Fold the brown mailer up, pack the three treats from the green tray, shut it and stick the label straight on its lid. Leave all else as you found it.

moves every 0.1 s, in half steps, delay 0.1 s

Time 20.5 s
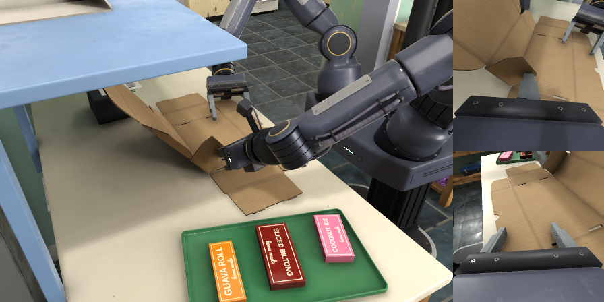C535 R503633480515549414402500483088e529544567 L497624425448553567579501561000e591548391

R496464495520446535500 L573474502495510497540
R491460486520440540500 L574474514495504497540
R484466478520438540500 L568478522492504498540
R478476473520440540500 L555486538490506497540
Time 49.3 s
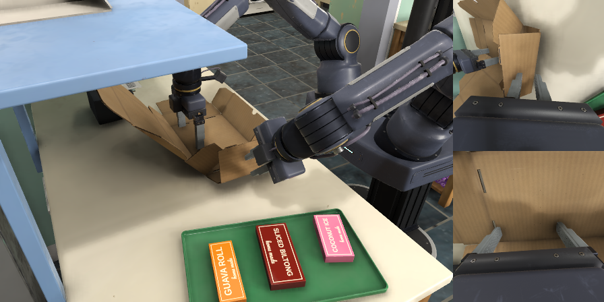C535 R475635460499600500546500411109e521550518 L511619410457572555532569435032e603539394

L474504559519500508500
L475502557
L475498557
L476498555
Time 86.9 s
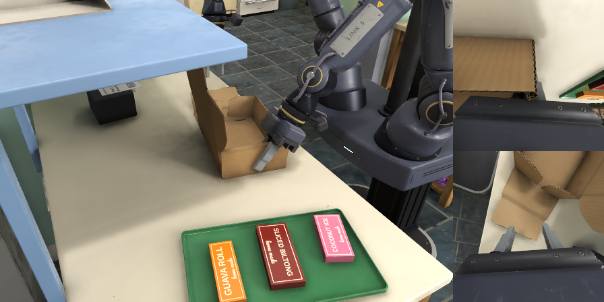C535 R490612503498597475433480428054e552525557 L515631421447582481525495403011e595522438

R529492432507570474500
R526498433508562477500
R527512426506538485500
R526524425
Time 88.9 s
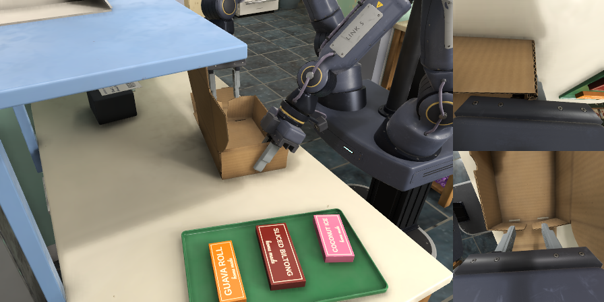C535 R498617479505598480404500473051e544528542 L515631421447583481526494404012e595522439

R504514493
R504512493
R503512495
hold
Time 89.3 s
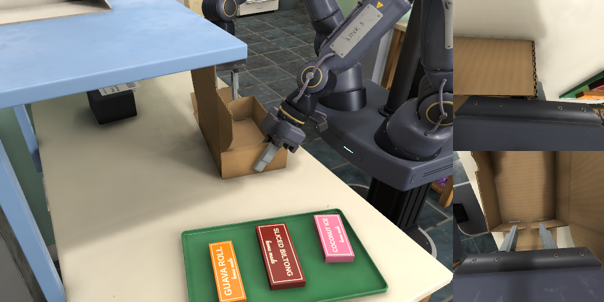C535 R498618478505598480404500473041e543528542 L515631421447583481526494403012e595522438

hold
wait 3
L497518492496498503517
hold
hold
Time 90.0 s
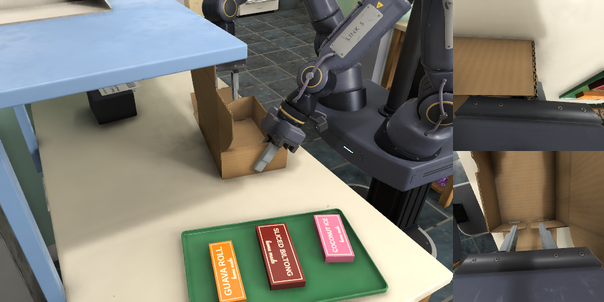C535 R498618478505598480404499473041e543528542 L515631421447583481526494403012e595523438

hold
hold
hold
L497516494497500505500
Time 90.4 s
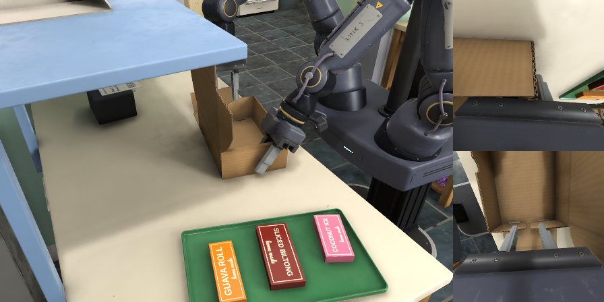C535 R498618478505598480404499473041e543528541 L515632421448583481526494404029e595523438

hold
hold
L494502495504498502500e493502505
L491486495508496497500e511500463
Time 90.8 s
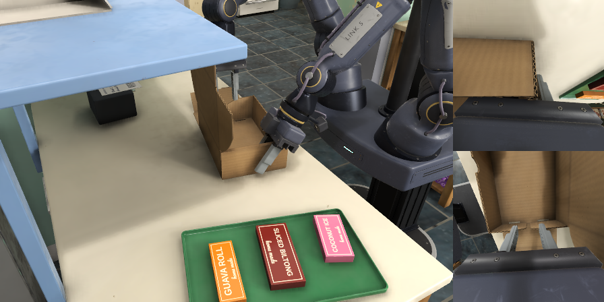C535 R498618478505598480404499473041e543528541 L515632421448583481525493403029e595523439

L488468496510496489500e519504433
L492456498512498477500e521508425
L499454502515500472500
L502470505512502481500
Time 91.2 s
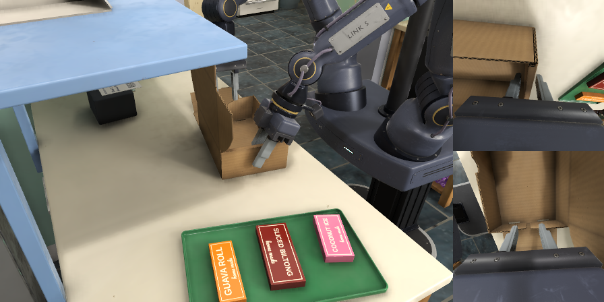C535 R498618478505598480404500473041e543528542 L513626421459590487527498404029e598523427

hold
hold
L500492500501500498500
L496460498505498482500
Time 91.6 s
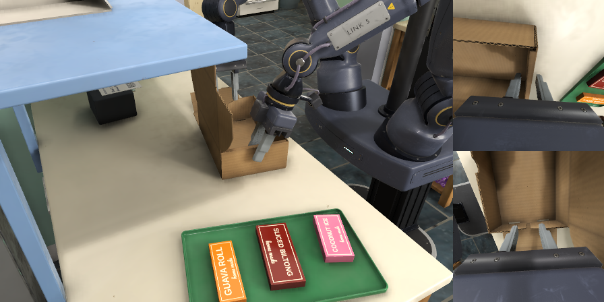C535 R498618478505598480404500473041e543528542 L513623421464593490527500404029e599524423

L493428501509500466500
R502508501 L491444518508500468500
R502500501 L490484536505500482500
R503482504 L493514530502500492500
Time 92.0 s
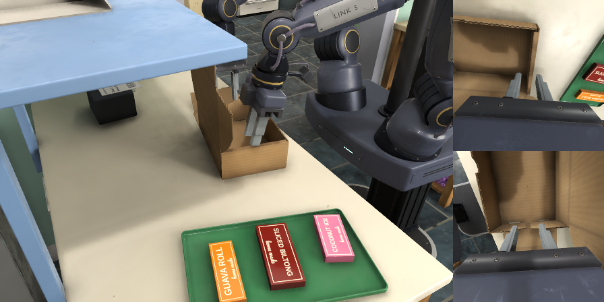C535 R498618478505598480404500473041e543528542 L512613423481598495527500404029e596525422

R503462508499496502460 L498522512
R508450524493474512500 L502524501
R511454544489450521500 L504524500
R502474564485436528500 L503526499
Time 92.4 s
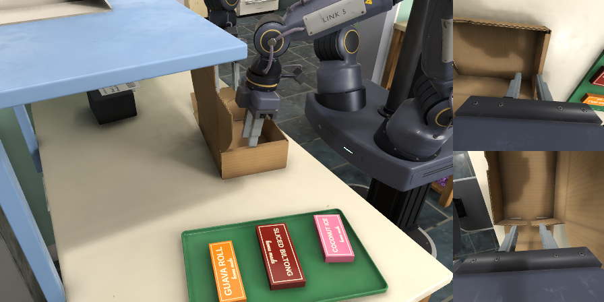C535 R499611481503597478407494462038e547526545 L511616426483598495527500404029e592527424

R489498573485434528500 L503532499
R479512579485434528500 L504532497
R476514580485434528500
R479514579485434528500 L504522497
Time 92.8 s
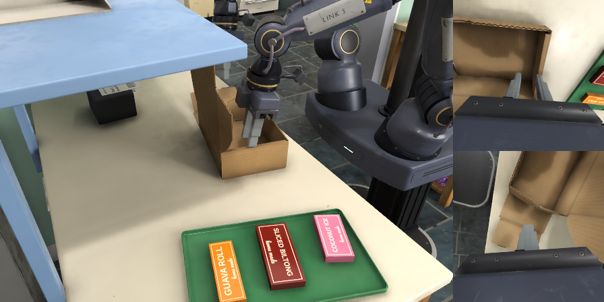C535 R496610496496594467437472428000e555524557 L511617426483598494527499404029e592527424

R479514579485434528500 L504516497
R478516577484434530500 L504514497
R476520571484432530500
R470536557484432530500
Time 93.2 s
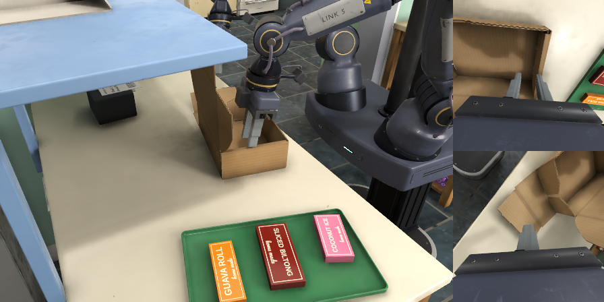C535 R492614512495589454481454413000e559525564 L511617426483598494527499404029e592527424

R467554537482436526500
R474580511465458515500
R489588492453480500500e410574550
R498562490464494495500e439558543
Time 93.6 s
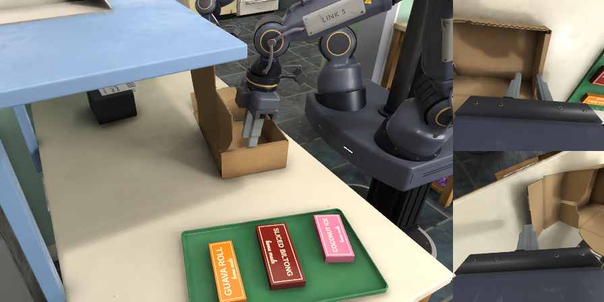C535 R486627518503578437519438424000e547531568 L511617426483598494527499404029e592527424

R501524494
L504514497
hold
hold
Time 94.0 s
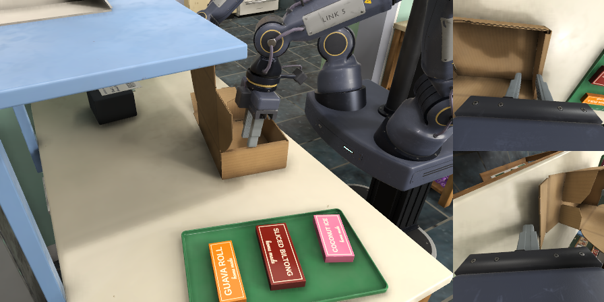C535 R486632517505570429519429432000e539539574 L511617426483598494527499404029e592527424

hold
R503498499
hold
hold
R503500499
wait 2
R508500480
R515500463
R517494455502500501500
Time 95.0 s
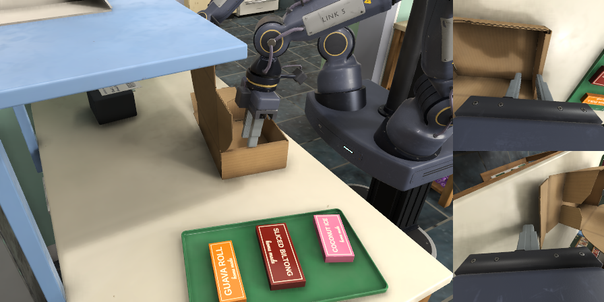C535 R486632516505570429519429432000e539539573 L511617426483598494527499404029e592527424

R514486460505500503500
R512476464507500504500
R510466467510500503540
R511458465508500502540
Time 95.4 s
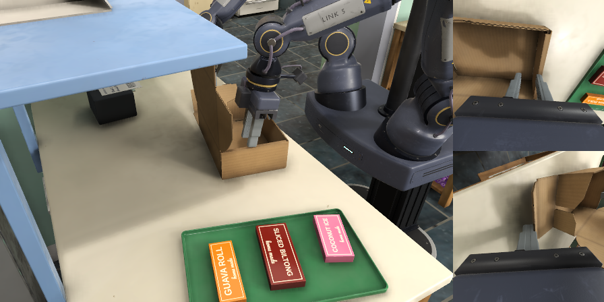C535 R489630508504572431520432430000e541536570 L511617426483598494527499404029e592527424

R512454459504500502540
R516460452494500499540
R516466448488500496540
R517482441480500494539
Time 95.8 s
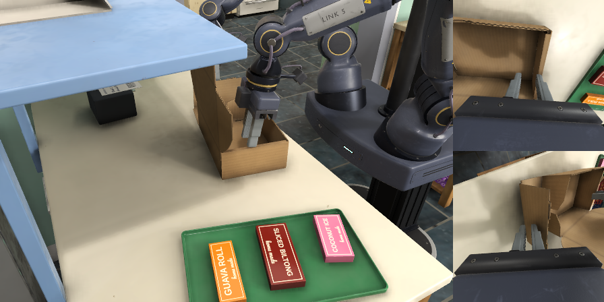C535 R491622500503574433520434428017e546532567 L511617426483598494527499404029e592527424

R517496437476500494500
R517504437482500495500
R518502440494500499492
R518500444507500504500
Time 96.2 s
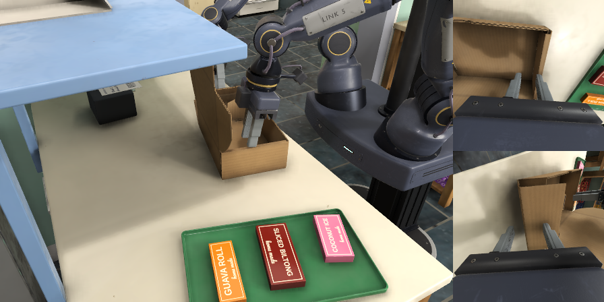C535 R494620488506564424517424437056e542534567 L511617426483598494527499404029e592527424

R516498452519502508481
R516496456531506514500
R514496460539508520485
R509500473541510529500
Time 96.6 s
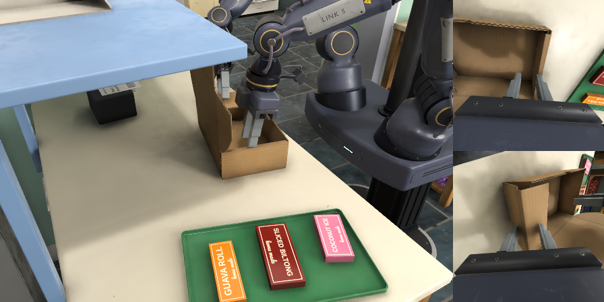C535 R497620478501573431519432429039e543531561 L511617426483598494527499404029e592527424

R504502488543512534490
R503506495543512538500e543470444
R503508495540510539500
R502506496528506528500
